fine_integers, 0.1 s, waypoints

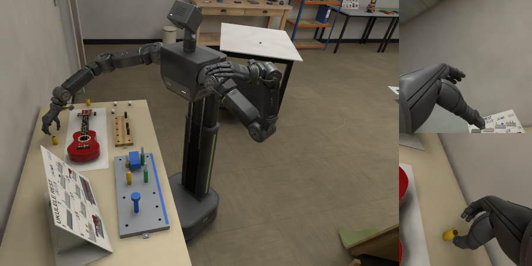R 635 -393 913, -1 0 -100, 99 14 -1, 38, tips 12 14 104, 19 64 106, 5 65 105, -8 34 55, -18 33 50. L 312 381 1432, 56 -63 -53, -66 4 -75, 81, tips 13 10 103, 18 -89 104, 3 -90 105, -11 -90 102, -24 -88 86. Base. Camera 1039 948 1844, -62 -52 -58, -69 72 9
63495,-39284,91344,-20529,-23699,40,3831,1232,1357,10430,1947,6435,10573,529,6463,10538,-798,3398,5506,-1820,3303,5005,31211,38146,143234,-15170,21808,-14577,8060,1261,1035,10330,1774,-8905,10425,338,-8954,10525,-1055,-9011,10210,-2367,-8788,8574,0,0,0

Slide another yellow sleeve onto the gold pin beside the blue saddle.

63738,-40254,89939,-20798,-23561,-29,3863,1241,1364,10432,1943,6427,10574,525,6519,10533,-807,3416,5415,-1809,3303,5015,31202,38159,143226,-15199,21899,-14532,8060,1261,1034,10330,1775,-8904,10425,338,-8954,10525,-1056,-9012,10210,-2368,-8788,8574,23,9,0
